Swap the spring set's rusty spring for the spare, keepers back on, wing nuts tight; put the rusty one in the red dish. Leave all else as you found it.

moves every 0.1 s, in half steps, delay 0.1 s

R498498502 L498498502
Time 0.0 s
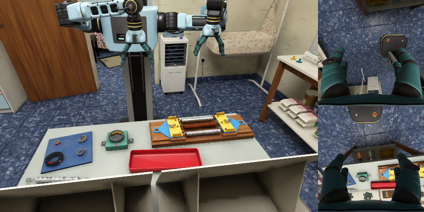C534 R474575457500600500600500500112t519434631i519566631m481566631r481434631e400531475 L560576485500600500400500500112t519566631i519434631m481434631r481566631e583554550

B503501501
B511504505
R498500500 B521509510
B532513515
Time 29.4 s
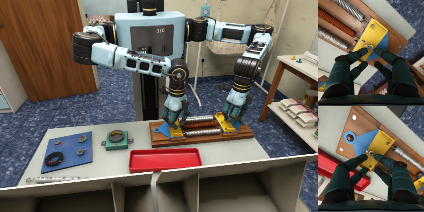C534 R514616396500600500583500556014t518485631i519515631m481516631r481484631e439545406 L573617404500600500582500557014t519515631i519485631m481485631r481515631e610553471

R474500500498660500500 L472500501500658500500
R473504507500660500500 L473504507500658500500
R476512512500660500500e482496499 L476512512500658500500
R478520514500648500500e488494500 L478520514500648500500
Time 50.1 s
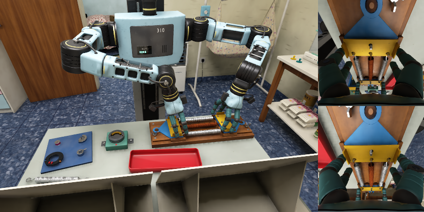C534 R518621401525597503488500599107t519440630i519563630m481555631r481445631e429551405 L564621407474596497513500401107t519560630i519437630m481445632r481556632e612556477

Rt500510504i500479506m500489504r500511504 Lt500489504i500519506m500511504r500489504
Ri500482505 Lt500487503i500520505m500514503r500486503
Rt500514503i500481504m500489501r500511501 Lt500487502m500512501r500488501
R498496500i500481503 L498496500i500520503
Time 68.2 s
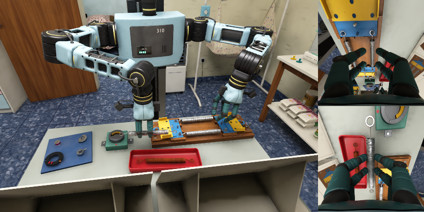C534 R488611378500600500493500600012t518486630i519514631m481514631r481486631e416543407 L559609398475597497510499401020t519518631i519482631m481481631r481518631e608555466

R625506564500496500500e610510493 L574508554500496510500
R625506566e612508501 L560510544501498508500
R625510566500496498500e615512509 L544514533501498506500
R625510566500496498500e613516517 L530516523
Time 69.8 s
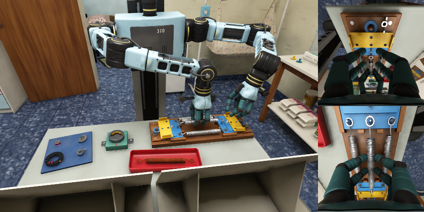C534 R538620404500600500488500599012t518486630i519514631m481514631r481486631e464551414 L575613409468594496512500401020t519518631i519482631m481481631r481518631e614555485

hold
hold
R496498501 L496498501
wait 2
R496498501
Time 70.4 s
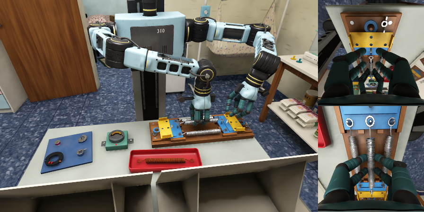C534 R538620404500600500488500599012t518486630i519514631m481514631r481486631e463551413 L575613409468594496512500401020t519518631i519482631m481481631r481518631e614555484

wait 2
R496504503 L496498501t500513500i500487500m500487500r500513500
R496508503 L496498501500498500500t500525500i500475500m500476500r500525500
R496514503 L496500501t500535500i500465500m500466500r500535500
R496514503 L496502501t500534501i500465501m500465501r500535501
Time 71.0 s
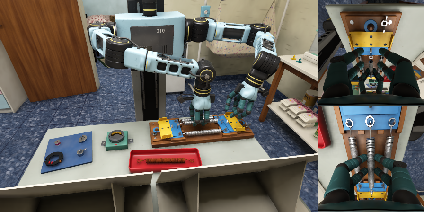C534 R538621404500600500488500599012t518486630i519514631m481514631r481486631e463552413 L574613409467594496512500401041t519529631i519472631m481472631r481528631e614555484

R496514503 L496506501i500472499m500472499r500528499
R496514503 L496508501t500514499
R498514502 L498512502
R498512500 L498512502
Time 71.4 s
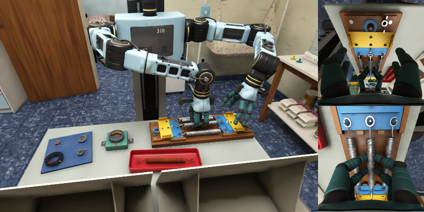C534 R538623404500600500488500599012t518486630i519514631m481514631r481486631e463553413 L574613408467594496513500401110t519563632i519437631m481437632r481563632e614555484

R498510500 L498512502i500499500r500501500
R498506500 L498508502
R496504503 L498504500500500500500
hold
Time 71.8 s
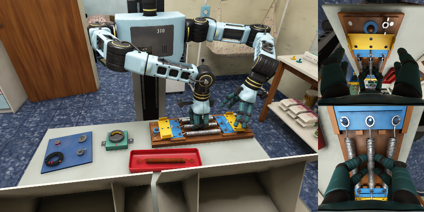C534 R538626404500600500488500599012t518486630i519514631m481514631r481486631e463554414 L574616409467594496513500401112t519566631i519434631m481434631r481566631e614556484

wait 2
R498500500t500510496i500483492m500482492r500518492
Rt500503499i500494498m500494498r500506498
Rt500499500i500501500m500501500r500499500
Rt500497500i500503500m500503500r500497500
Rt500497500m500503500r500497500
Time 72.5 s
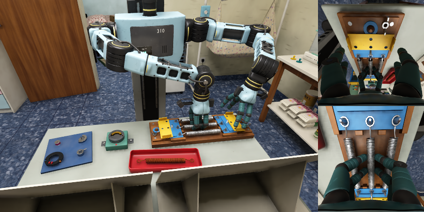C534 R538626404500600500488500599014t518485630i519515631m481515631r481485631e463555413 L574616408467594496513500401112t519566631i519434631m481434631r481566631e614556484

hold
R498496502t500499500i500501500
R496486503e500488500 L496498503
R496476503i500501500r500499500e500482500
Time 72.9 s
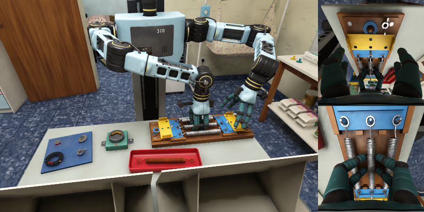C534 R538626404500600500488500599019t518482630i519517631m481518631r481483631e463555414 L574616408467594496513500401112t519566631i519434631m481434631r481566631e614556484

R498466500i500502500m500501500r500498500
R498462502t500499500
R498466502t500499501
R496472503m500501500
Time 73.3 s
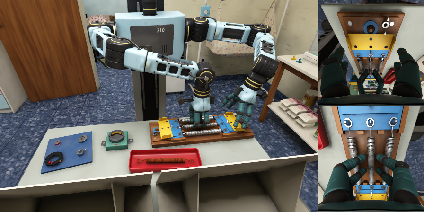C534 R538621404500600500488500599021t518482630i519519631m481519631r481481631e463551413 L574616408467594496513500401112t519566631i519434631m481434631r481566631e614555484

hold
R498490502
hold
Rt500499500
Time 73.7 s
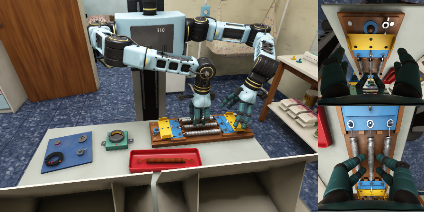C534 R538618404500600500488500599022t518481631i519519631m481519631r481481631e462550413 L574616408467594496513500401112t519566631i519434631m481434631r481566631e614555484

hold
hold
R492490499500500498500t500489500i500512500m500512500r500488500
R484482499501500496500t500477500i500524500m500523500r500476500
R465476496500500490500t500467500i500534500m500534500r500466500
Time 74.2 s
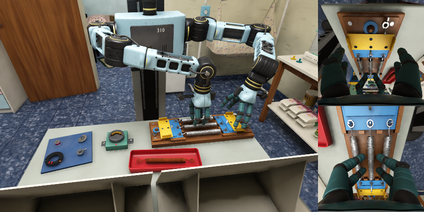C534 R538618404500600500488500599024t518480631i519519631m481520631r481480631e462550413 L574616408467594496513500401112t519566631i519434631m481434631r481566631e614555484

R446478495501500484500t500463499i500535500m500535500r500465500
R426480492502500477500i500528499m500528499r500472499
R411484491504500475500e373490467
R407490489505498473500i500508499
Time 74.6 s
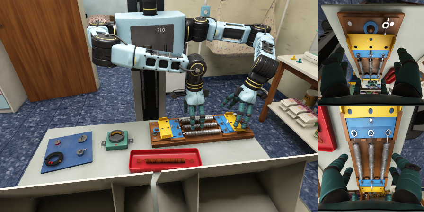C534 R531614403508600500488501599105t518438632i519558632m481558632r481442632e451548408 L574616408467594496513500401112t519566631i519434631m481434631r481566631e614555484

R409494491505498473500
R417498492504500475500m500501500
R426502494505500479500
R438508494503500483500
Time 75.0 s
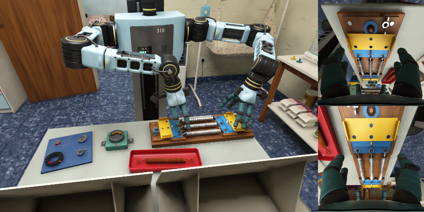C534 R517613401524597502488501599112t518433631i519566631m481566631r481433631e429548405 L574616408467594496513500401112t519566631i519434631m481434631r481566631e614556484

R449510497504500487500
R465512498503500491500
R478514500501500494500
R488510500
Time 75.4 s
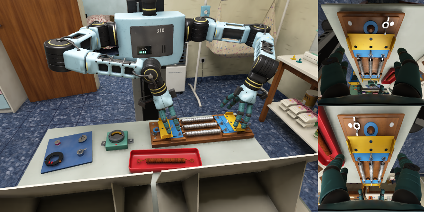C534 R509614400532595503488500599112t518433631i519566631m481566631r481433631e416551407 L574616408467594496513500401112t519566631i519434631m481434631r481566631e614556484

hold
hold
hold
R498512500500498500500 L498512502
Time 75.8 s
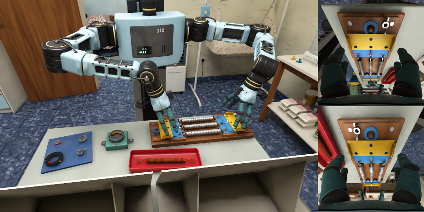C534 R507616400533594503488501599112t518433631i519566631m481566631r481433631e414552407 L574616408467594496513500401112t519566631i519434631m481434631r481566631e614556484

R498524502 L498524502
R498532502e506510499 L498532502
R498530502 L498530502500502498500
R498520500500500500500 L498518502
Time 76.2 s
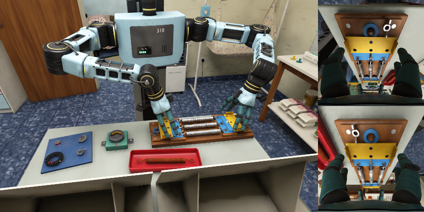C534 R507619400533594504487500599112t518433631i519566631m481566631r481433631e414553407 L574620408467594496513500401112t519566631i519434631m481434631r481566631e613556484

hold
L498502502500500500500
L498500502
hold
hold
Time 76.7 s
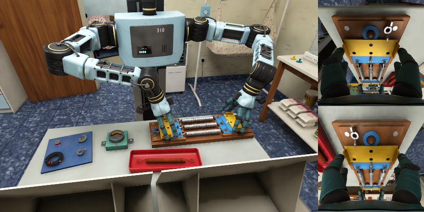C534 R507621400533594504487500599112t518433631i519566631m481566631r481433631e415554407 L574622409468595496512500401112t519566631i519434631m481434631r481566631e613557483

Rt500513500i500488500m500488500r500513500 Lt500488500i500512500m500513500r500488500
hold
Rt500511500i500491500m500489500r500511500 Lt500491500i500509500r500489500
Rt500501502i500493503m500499502r500501502 Lt500499501i500507503m500501501r500499501
Rt500504504i500485506m500494504r500505504 Lt500495503i500515505m500505503r500495503
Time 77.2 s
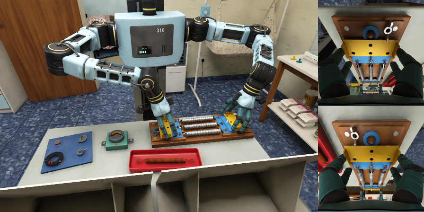C534 R507622400533594504487500599107t518441630i519564629m481555631r481445631e415554407 L574622409467594496512500401107t519560630i519437629m481446631r481555631e613557483

Rt500509504i500479506m500489504r500511504 Lt500490504i500521506m500511504r500489504
Rt500511503i500481505 Lt500488504i500519505m500512503
Rt500513502i500481503m500490500r500510500 Lt500485503i500520503m500512501r500488501
R498488502m500494500r500506500 L498486500
